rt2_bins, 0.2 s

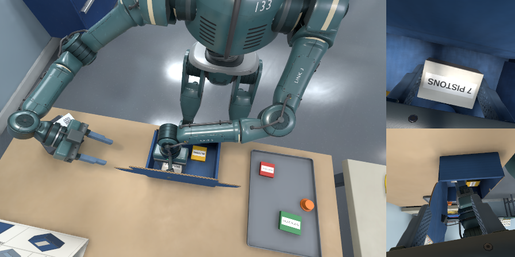R 465 -322 172, -1 77 -64, -99 -12 -13, 60. L 442 -125 23, 21 1 -98, 1 -100 -1, 75. Base. Camera 599 -21 757, -41 -7 -91, -18 98 1

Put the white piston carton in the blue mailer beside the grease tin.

0 128 128 128 128 128 128 116 128 128 128 128 128 128 46 128 128 128
